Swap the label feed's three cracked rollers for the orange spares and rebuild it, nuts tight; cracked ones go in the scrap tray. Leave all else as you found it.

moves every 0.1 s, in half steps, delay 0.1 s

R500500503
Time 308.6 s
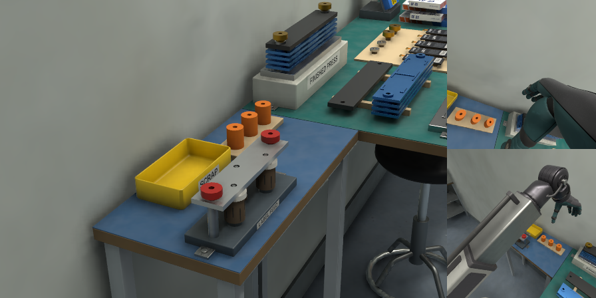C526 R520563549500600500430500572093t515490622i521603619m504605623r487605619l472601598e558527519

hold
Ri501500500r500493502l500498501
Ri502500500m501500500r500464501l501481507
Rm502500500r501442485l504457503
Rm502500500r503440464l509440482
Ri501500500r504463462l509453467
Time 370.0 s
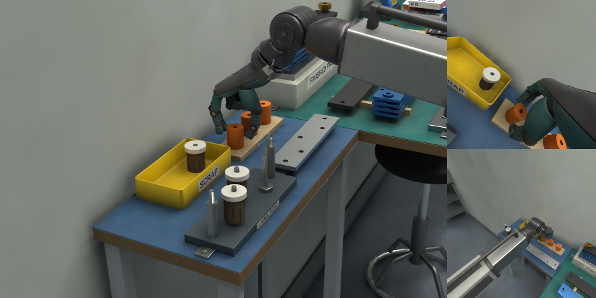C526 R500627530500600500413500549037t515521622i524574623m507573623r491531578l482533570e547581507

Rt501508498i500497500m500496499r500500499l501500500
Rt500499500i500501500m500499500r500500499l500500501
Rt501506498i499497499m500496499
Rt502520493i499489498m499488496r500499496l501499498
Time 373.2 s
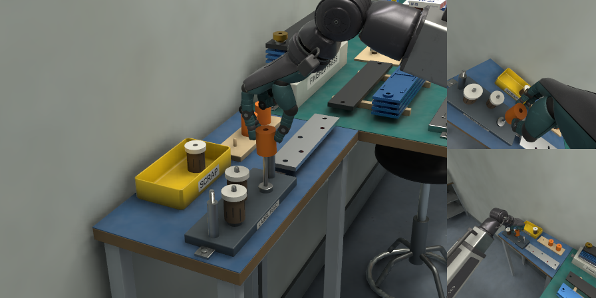C526 R512609486500600500413500549022t514529622i524567623m506565622r492528564l483531556e560567469

Rt502515495i498491498m500493497
R500502503t502514496m500494498
R500506506t502513496i499492498
R500508508
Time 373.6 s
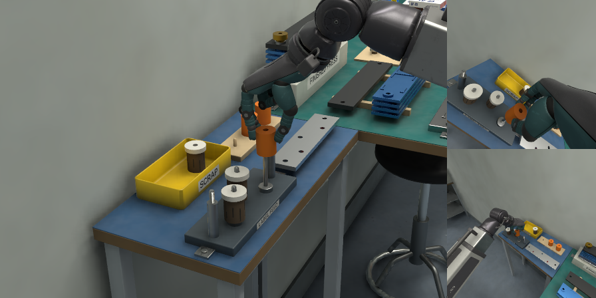C526 R512609487500600500413500549023t515528622i523567623m506565622r492528564l483531556e560567469

R498508510
R498510507t501515495i498491498m500493497
R501510501t501518494i498490498m500492497
R501508499i498489498
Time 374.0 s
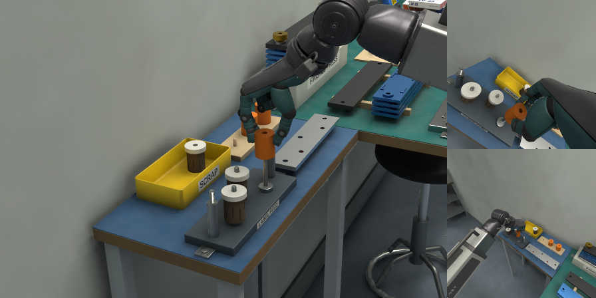C526 R512611488500600500413500549022t515528622i523567623m506565622r492528564l483531556e560569470

Rt502519493m500491496
Ri499489497
Rt502517494i499490497m500492497
Rt502516495m500493498
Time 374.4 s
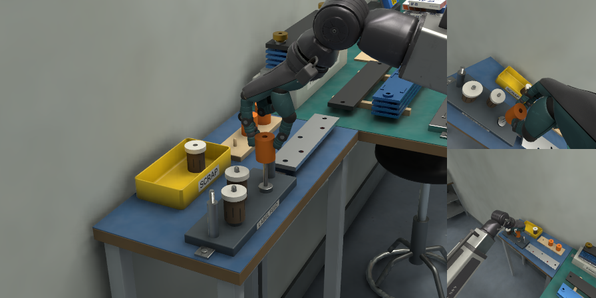C526 R512612487500600500413500549022t515529622i524567623m506565622r492528564l483531556e560569469

R501512504t502518494m500492497
R503534503t502522492i498487497m500490496
R501546501t503523491m500489496
R501548501
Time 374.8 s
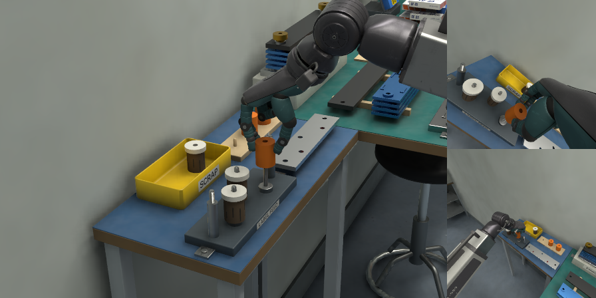C526 R512617487500600500413500549022t514529622i524567623m507565622r492528564l483531556e561575469

R501536501
R501518501t503522492
Rt502520493i498487497m499490496
hold
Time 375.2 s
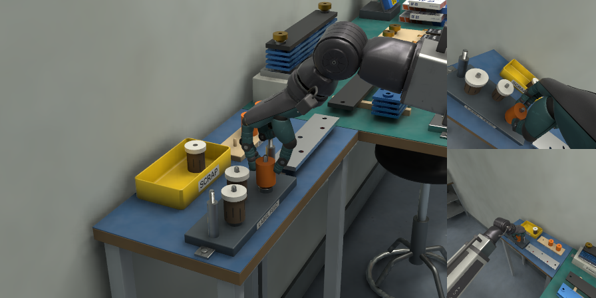C526 R512623487500600500413500549022t514529622i524567623m506565623r492528564l483531556e561579469

Rt502518493i498489497m499491496
R501502501t501509498i499494499m500495499r500500499
R501506501t501500500i501500500m501500500r499500500l501500500
R500508503t500499500i500501500m501501500r499500500l500500499
Rr500500499l499500500
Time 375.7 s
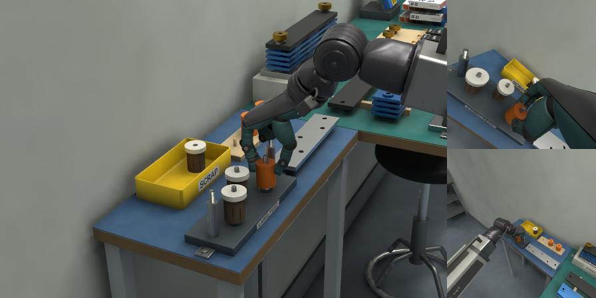C526 R512624487500600500413500549025t514527622i524568623m507566623r492528564l483531556e561580469

Rt500500499i499501500m500501500r501500500l500500501
Rt500499500i500501500m500501500
R501490501t500495500i500505500m500505500r500500501
R501472501t501492500i500508500m500510500r499501506l500499505
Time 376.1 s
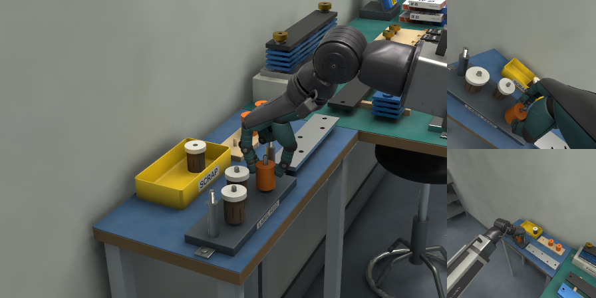C526 R512624487500600500413500549029t514525622i524571623m507569623r493528565l483531557e561579469

R500464503t501490500i500511500m500511500l500500509
R498466504i500507500r500500506l500500506
R492470509i500503500r500502507l500501504
R480470520l500500505
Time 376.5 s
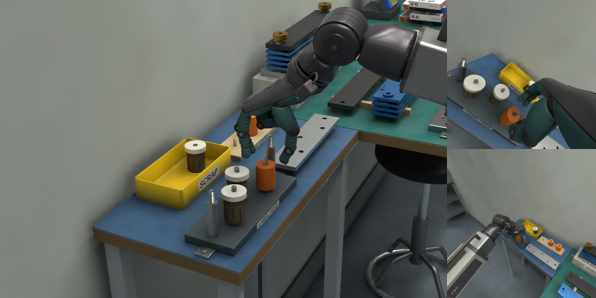C526 R511616488500600500413500549049t515516622i524580623m507579623r492529573l483531564e560573470

R463480536m499501500r499502504l500502507
R443498551r499501502
R431510561l500501502
R428514567l500500501
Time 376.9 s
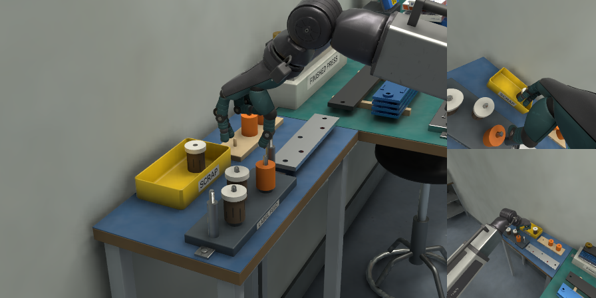C526 R498615500501600499413501549050t515515622i524580623m506580623r491532578l482532570e548571479

R428514567l500500501
R431516561
R445516549
R466518533
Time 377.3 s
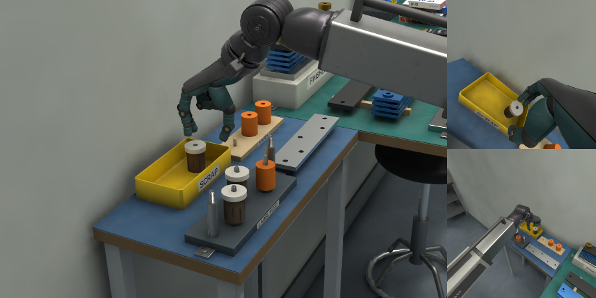C526 R485618510501600499413501549050t515515622i524580623m506580623r491532578l482532570e533573491

R482518519
R494512508
R501506504
hold
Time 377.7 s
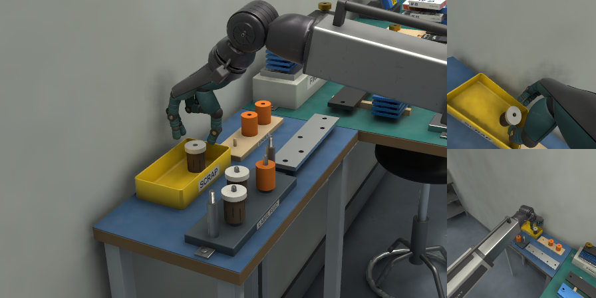C526 R482621513500600500413500549050t515515622i524580623m506580623r491532578l482532570e531576493

R501502501
hold
hold
hold
R499510501
